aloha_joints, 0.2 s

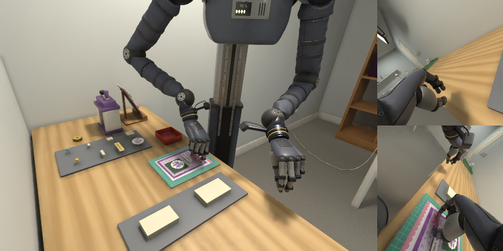R joints -25 40 -42 114 -22 -36 32, 251 -157 33, 13 -12 -98, 81 59 4, 23, tips 15 20 124, 15 71 125, 6 44 68, -10 41 61, -21 40 55. L joints -8 14 -42 95 119 42 -103, 444 71 74, 48 1 -88, -88 4 -48, 13, tips 15 -33 125, 24 -60 126, 6 -60 125, -10 -41 66, -21 -39 60. Torso joints 896. Base. Camera 883 -200 477, -89 1 -45, 0 100 2
[-0.144, 0.246, -0.737, 1.652, 2.083, 0.735, -1.795, 0.13, 0.015, -0.033, 0.125, 0.024, -0.060, 0.126, 0.006, -0.060, 0.125, -0.010, -0.041, 0.066, -0.021, -0.039, 0.060, -0.442, 0.697, -0.733, 1.992, -0.385, -0.630, 0.565, 0.24, 0.015, 0.020, 0.124, 0.015, 0.071, 0.125, 0.006, 0.044, 0.068, -0.010, 0.041, 0.061, -0.021, 0.040, 0.055, 0.896, 0.000, 0.000, 0.000]

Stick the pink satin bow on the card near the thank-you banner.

[-0.144, 0.246, -0.737, 1.652, 2.083, 0.735, -1.795, 0.13, 0.015, -0.032, 0.125, 0.024, -0.060, 0.126, 0.006, -0.061, 0.125, -0.010, -0.041, 0.066, -0.021, -0.039, 0.060, -0.441, 0.690, -0.732, 1.976, -0.390, -0.619, 0.567, 0.09, 0.014, 0.024, 0.124, 0.016, 0.067, 0.125, 0.006, 0.044, 0.069, -0.010, 0.041, 0.061, -0.021, 0.040, 0.056, 0.896, 0.000, 0.000, 0.000]
